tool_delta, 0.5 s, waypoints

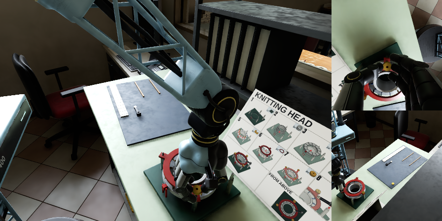R 88 489 344, 0 100 0, -100 0 -1, 20, tips 0 -21 176, 30 16 178, 0 22 179, -30 15 177. Base. Camera 632, 0 57 82, 100 0 0

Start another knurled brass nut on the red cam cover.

R495501512500500500485t500505498i500499500m500493498r500499500 B500500500
